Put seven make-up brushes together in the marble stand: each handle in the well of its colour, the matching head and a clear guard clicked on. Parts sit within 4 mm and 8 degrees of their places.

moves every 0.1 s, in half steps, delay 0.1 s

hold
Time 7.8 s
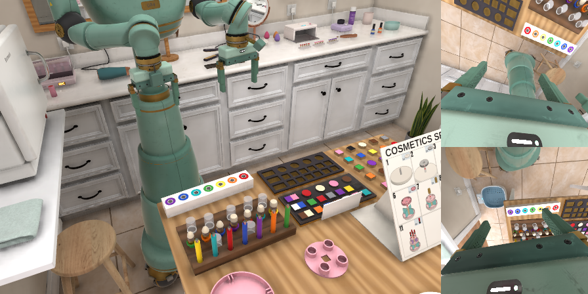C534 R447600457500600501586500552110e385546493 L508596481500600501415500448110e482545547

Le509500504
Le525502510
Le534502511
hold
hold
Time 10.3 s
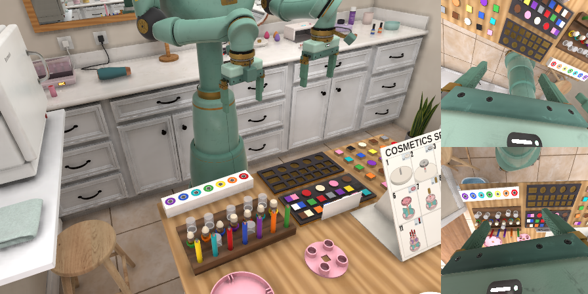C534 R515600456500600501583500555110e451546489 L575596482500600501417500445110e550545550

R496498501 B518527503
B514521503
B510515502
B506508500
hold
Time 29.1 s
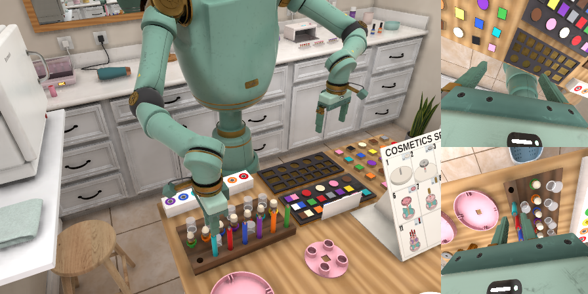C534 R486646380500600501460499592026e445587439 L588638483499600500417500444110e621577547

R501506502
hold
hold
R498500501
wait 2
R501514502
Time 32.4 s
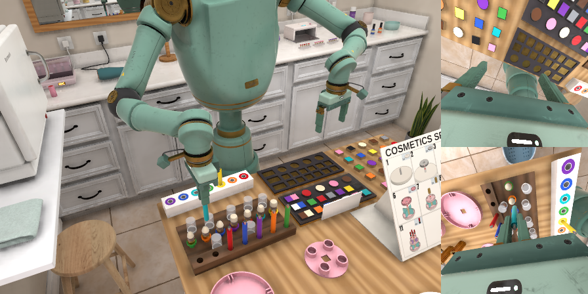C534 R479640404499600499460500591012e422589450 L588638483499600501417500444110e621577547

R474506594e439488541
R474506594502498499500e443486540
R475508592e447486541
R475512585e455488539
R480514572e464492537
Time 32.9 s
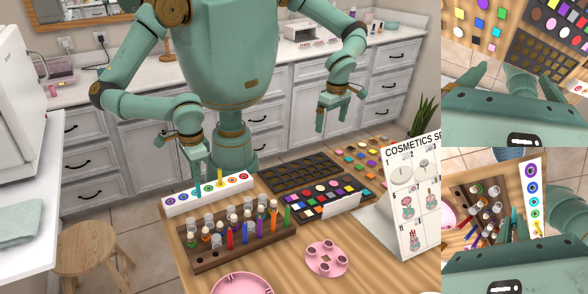C534 R472641428500600500459500591012e407585461 L587638483499600501417500444110e621577547

R484516556
R489516536
R495518518
R500516508
R501510502
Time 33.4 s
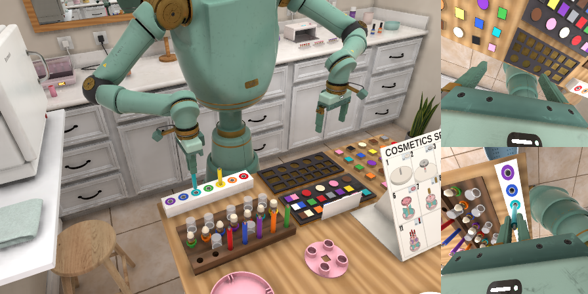C534 R469646438500600501459499591012e404586467 L588638483499600500417500444110e621577547

R500506500
hold
hold
R500500500
hold
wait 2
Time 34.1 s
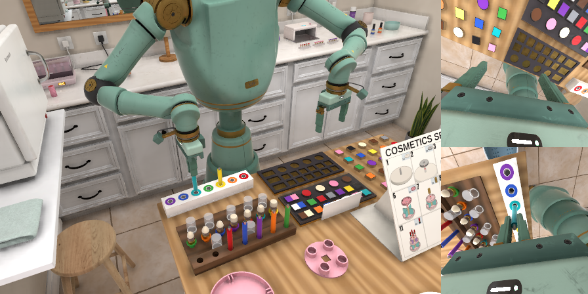C534 R469647438500600501459499591012e404586467 L588638483499600501417500444110e621577547

R499504502
R499508502
R501512502
R501514502
R500514500
R498514501
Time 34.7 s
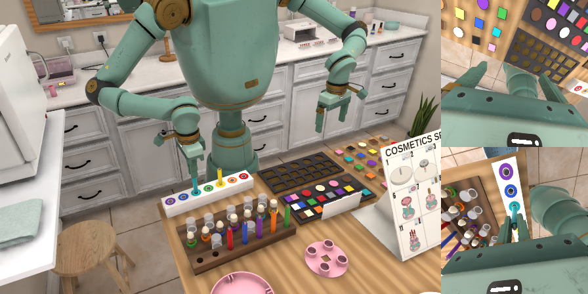C534 R469650439500600501459499591012e404588468 L588638483499600501417500444110e621577547

hold
R500502500
hold
hold
R500512500
R501522502
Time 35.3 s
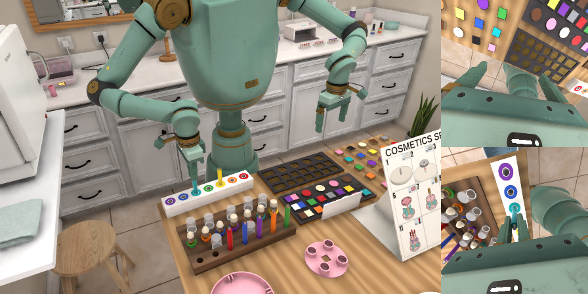C534 R469652438500600501459499591012e405588469 L588638483499600500417500444110e621577547

R501526502
R500522500
R500516500e507512511
R500510500500500500514
hold
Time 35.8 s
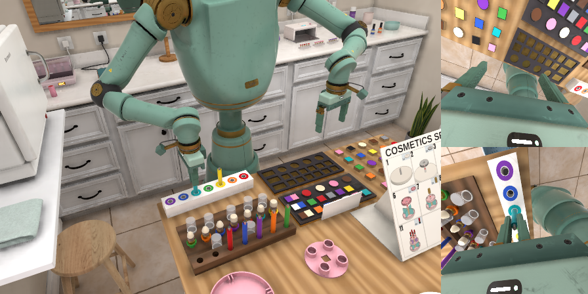C534 R469658439500600501459499591018e407591471 L588638483499600501417500444110e621577547

hold
hold
R500496500
R498484501
R498466501
R500446500
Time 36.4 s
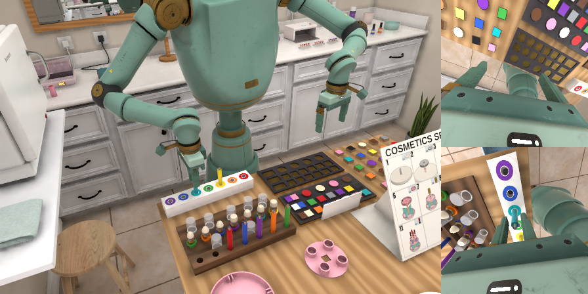C534 R469656439500600501459499591026e405590470 L588638483499600501417500444110e621577547

R504432493
R520442459e515488457
R536462426e546510448
R547478406e565520443
R549486400500502500500e574520445
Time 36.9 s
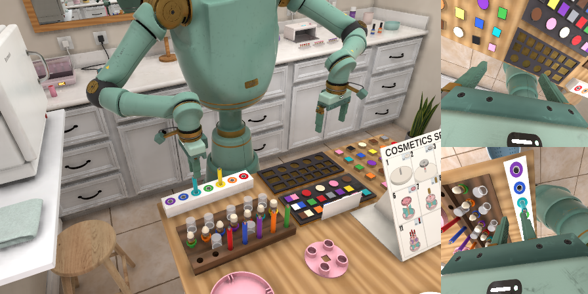C534 R474643428499600501459499591026e412588458 L587638483499600500417500444110e621577547

R549490400e580518449
R548494402e583514453
R548496402e587508454
R548500402e590502457
R544504411
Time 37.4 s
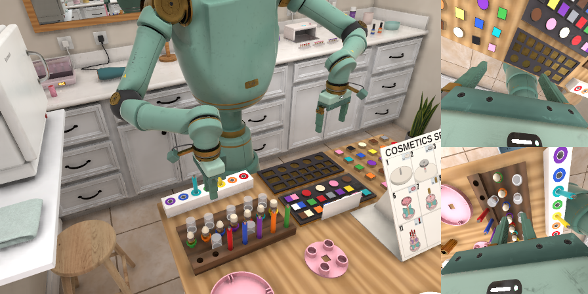C534 R487641401499600502459498591026e435591445 L588638483499600500417500444110e621577547

R537508424
R527510441
R520512457
R510516477
R503516489498502501500
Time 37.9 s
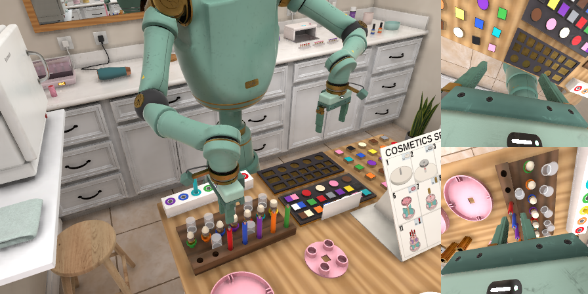C534 R496644385500600502460498591026e450588439 L588638483499600501417500444110e621577547

R499514496
R500510500
hold
R501502502
hold
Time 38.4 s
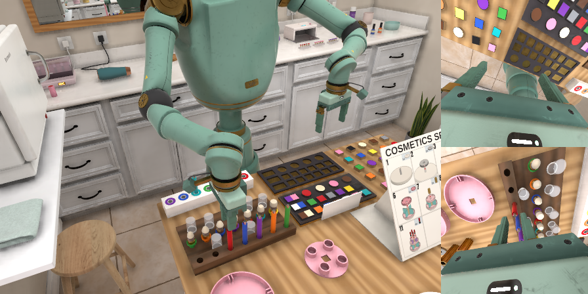C534 R496646384499600501460499592026e451589440 L588638483499600501417500444110e621577547

hold
hold
R498514501
R498530501
R501538502
R500536500
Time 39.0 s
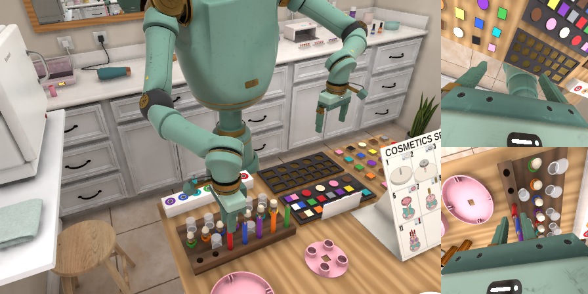C534 R496651384499600501460499592026e452590440 L588638483499600501417500444110e621577547

R500532500
R500526500
R501518502
R500510500
hold
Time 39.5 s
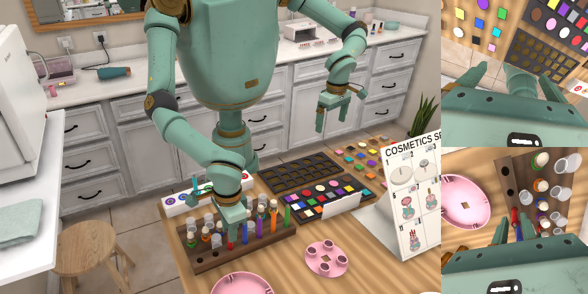C534 R496658384499600501460499592026e454590441 L588638483499600501417500444110e621577547

hold
hold
R499498502500500500474
hold
R498500501
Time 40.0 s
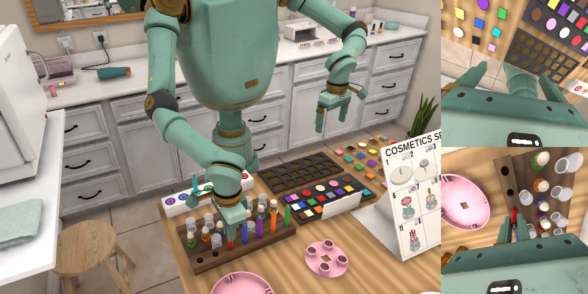C534 R496658384500600501460499592012e454590441 L588638483499600501417500444110e621577547

hold
R500492500
R500476500
R501456502
R501436504
R504432524500500500500
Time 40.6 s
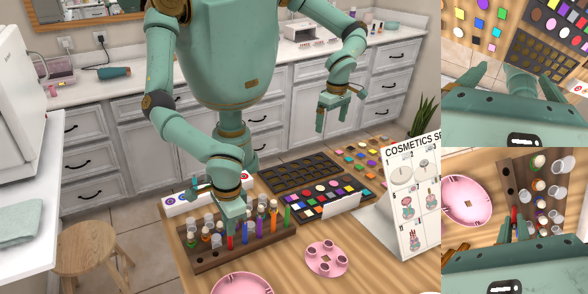C534 R496650385500600500460499592012e451590440 L588638483499600501417500444110e621577547

R510444553
R514464581
R517476593
R518484597
R518490597
